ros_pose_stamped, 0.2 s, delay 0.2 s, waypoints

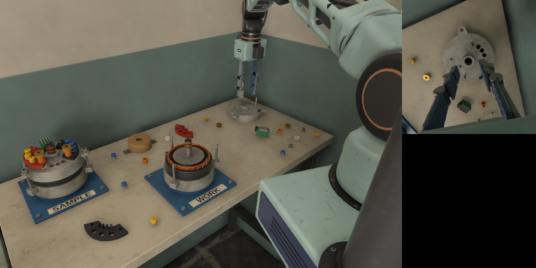R 701 -101 98, 0 0 -100, 29 -96 0, 44. Base. Camera -203 349 513, 82 -25 -52, -29 -96 0
pose: {position: {x: 0.7005, y: -0.1009, z: 0.0985}, orientation: {x: 0.990, y: 0.144, z: 0.000, w: 0.001}}
gripper: {position: 0.0436}
base: {forward: 0.0000, left: 0.0000, turn_left: 0.000}

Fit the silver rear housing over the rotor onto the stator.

pose: {position: {x: 0.7010, y: -0.0986, z: 0.0618}, orientation: {x: 0.989, y: 0.149, z: 0.002, w: -0.001}}
base: {forward: -0.0002, left: 0.0000, turn_left: 0.000}
